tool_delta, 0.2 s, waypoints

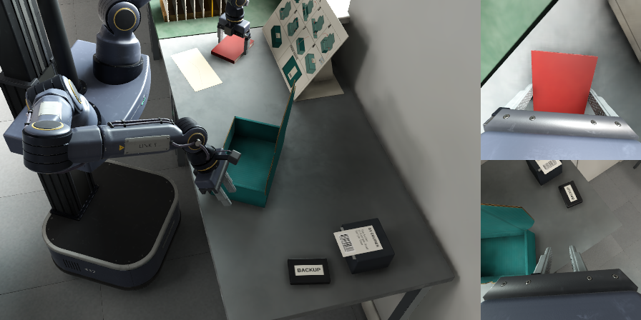R 18 1096 772, 43 89 -12, -26 0 -97, 34. L 28 1273 1602, -1 100 0, 85 1 -52, 104. Base. Camera 2037, 3 78 63, 100 -4 0

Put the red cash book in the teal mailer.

R502500500500483501500 L487511463500500499489 B500500500
